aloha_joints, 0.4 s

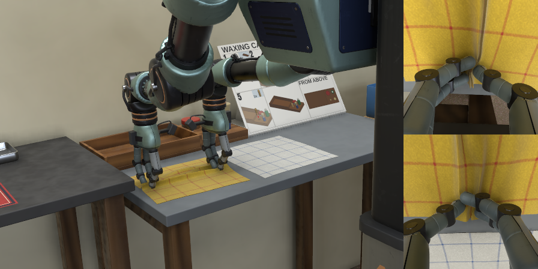R joints 43 -14 37 -10 -81 10, 609 -94 17, 0 0 -100, 100 2 0, 2, tips 0 -16 144, 12 -5 144, -12 12 145. L joints 41 -14 40 -10 -82 11, 607 101 17, 1 0 -100, -100 -2 -1, 0, tips 0 11 144, 12 -2 146, -12 -10 145. Torso joints 786. Base. Camera -564 631 510, 83 -48 -29, -52 -85 -5
[0.723, -0.238, 0.706, -0.182, -1.431, 0.198, 0.00, 0.000, 0.011, 0.144, 0.012, -0.002, 0.146, -0.012, -0.010, 0.145, 0.755, -0.245, 0.647, -0.181, -1.412, 0.179, 0.02, 0.000, -0.016, 0.144, 0.012, -0.005, 0.144, -0.012, 0.012, 0.145, 0.786, 0.000, 0.000, 0.000]

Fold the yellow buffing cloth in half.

[0.692, -0.251, 0.844, -0.196, -1.541, 0.179, 0.00, 0.000, 0.006, 0.142, 0.012, 0.004, 0.144, -0.012, -0.009, 0.145, 0.714, -0.258, 0.803, -0.195, -1.525, 0.159, 0.00, 0.000, -0.013, 0.143, 0.012, -0.005, 0.144, -0.012, 0.011, 0.145, 0.787, 0.000, 0.000, 0.000]
